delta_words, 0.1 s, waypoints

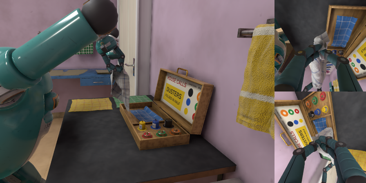R -76 114 852, 49 85 18, -87 50 0, 0, tips 0 -7 147, 12 4 147, -12 6 148. L -118 170 1025, 9 92 -39, 97 0 24, 0, tips 0 8 146, 12 -4 148, -12 -7 146. Base. Camera 413, 0 25 97, 100 -2 0

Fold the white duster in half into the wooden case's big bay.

R left 8 up 20 away 4 tipnear 2 ccw 2 tipright 2t500509495i500493497m500491496 L left 5 down 16 near 15 tipnear 10 tipright 2t500493497i500508496m500503499 B500500500
